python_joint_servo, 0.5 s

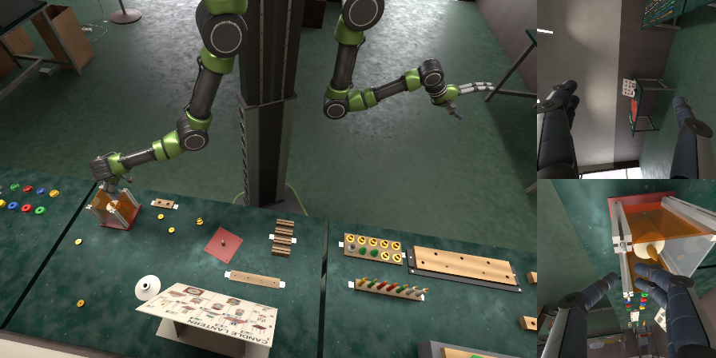R joints 94 17 65 -41 -84 -49, -39 -744 170, -13 -36 -92, 86 -51 8, 21, tips 0 -19 145, 12 19 147, -12 18 146. L joints 59 -5 132 -1 -85 0, 339 663 513, 49 86 -14, -7 -12 -99, 126, tips 0 75 145, 12 -74 147, -12 -74 147. Torso joints 833. Base. Camera 818 -401 1176, -53 24 -81, 38 92 3
right.servo_j([1.635, 0.292, 1.142, -0.710, -1.473, -0.856])
right.gripper.move(0.021)
right.move_thumb(0.000, -0.019, 0.145)
right.move_index(0.012, 0.019, 0.147)
right.move_middle(-0.012, 0.018, 0.146)
left.servo_j([1.038, -0.086, 2.303, -0.011, -1.487, 0.007])
left.gripper.move(0.126)
left.move_thumb(0.000, 0.075, 0.145)
left.move_index(0.012, -0.074, 0.147)
left.move_middle(-0.012, -0.074, 0.147)
torso.move(0.833)
base.move(0.000, 0.000, 0.000)

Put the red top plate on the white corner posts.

right.servo_j([1.469, 0.080, 1.522, -0.741, -1.671, -1.036])
right.move_thumb(0.000, -0.020, 0.145)
